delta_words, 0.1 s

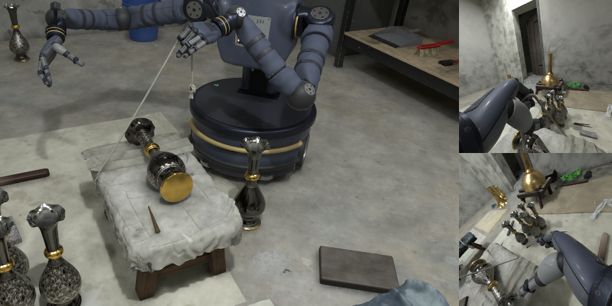R -497 566 1350, 69 54 -49, -68 24 -69, 96, tips 15 -12 123, 21 106 124, 4 106 125, -13 107 122, -28 104 102. L -127 440 1250, -70 68 -23, 23 52 83, 4, tips 15 -17 124, 20 -36 70, 5 -36 71, -12 -78 122, -27 -80 109. Camera 1056, 3 53 85, 100 -6 0

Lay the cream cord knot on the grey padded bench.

R right 0t500500500i500500500r500500500 L left 30 up 28 near 26 tipnear 7 ccw 2 close 1t500500500i500500500m500500500r500500500l500500500
